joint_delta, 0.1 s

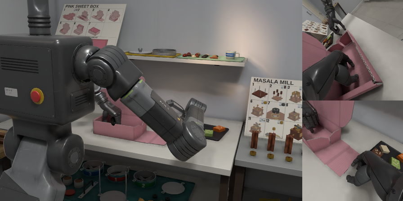R joints 19 42 -18 90 71 -64 -5, 459 -265 15, -19 35 -92, 93 37 -5, 20, tips 15 21 124, 15 70 125, 6 43 74, -10 40 66, -21 39 59. L joints 62 30 -81 82 91 -51 -47, 463 40 17, 5 1 -100, -3 100 1, 17, tips 15 -23 124, 16 -65 124, 6 -44 73, -10 -40 65, -21 -40 58. Torso joints 373. Base. Camera -726 -688 536, 88 39 -26, 41 -91 2

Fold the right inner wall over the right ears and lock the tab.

R494493506488529502482506t500500500i502511502m500500500r500500500l500500500 L494498498493500502494504t500501500i499493502m500500500r500500500l501500499 B500500500
